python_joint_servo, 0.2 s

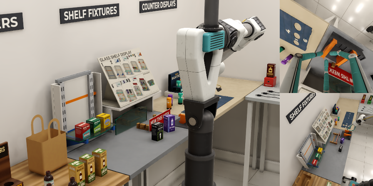R joints 26 92 -68 88 105 -23 -108, 418 -707 86, 44 3 -90, -7 100 0, 27, tips 0 -20 199, 18 10 199, -17 10 199. Torso joints 493. Base. Camera -739 1393 837, 57 -77 -27, -80 -59 -1
arm.servo_j([0.457, 1.607, -1.182, 1.532, 1.829, -0.396, -1.883])
arm.gripper.move(0.027)
arm.move_thumb(0.000, -0.020, 0.199)
arm.move_index(0.018, 0.010, 0.199)
arm.move_middle(-0.017, 0.010, 0.199)
torso.move(0.493)
base.move(0.000, 0.000, 0.000)

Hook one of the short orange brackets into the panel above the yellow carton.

arm.servo_j([0.455, 1.602, -1.184, 1.530, 1.815, -0.393, -1.872])
arm.gripper.move(0.028)
arm.move_middle(-0.018, 0.010, 0.199)
